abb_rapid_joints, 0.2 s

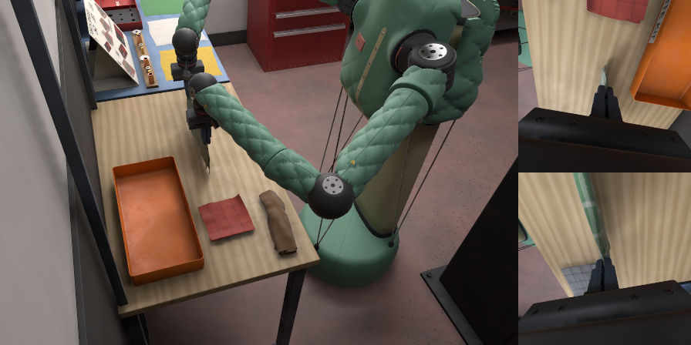R joints 107 42 -117 109 -84 71 -27, 742 -177 1015, 0 0 -100, 100 0 0, 3. L joints 74 36 -76 107 79 -97 -22, 742 87 1013, -1 0 -100, 100 0 -1, 2. Torso joints 733. Base. Camera 966 1176 2011, -25 -65 -72, -95 31 5
T_ROB_R: MoveAbsJ [106.6,42.1,-117.2,109.0,-83.7,71.2,-27.0], vmax, fine, tool0;
T_ROB_R: g_MoveTo 2.6;
T_ROB_L: MoveAbsJ [74.5,36.5,-76.3,106.8,79.1,-97.4,-22.0], vmax, fine, tool0;
T_ROB_L: g_MoveTo 2.5;
Set_torso [733.4];
Set_base [0.0,0.0,0.0];

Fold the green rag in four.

T_ROB_R: MoveAbsJ [106.4,41.5,-116.8,107.7,-83.4,71.4,-27.7], vmax, fine, tool0;
T_ROB_R: g_MoveTo 0.0;
T_ROB_L: MoveAbsJ [74.8,36.3,-76.1,105.7,79.1,-97.5,-23.0], vmax, fine, tool0;
T_ROB_L: g_MoveTo 0.0;
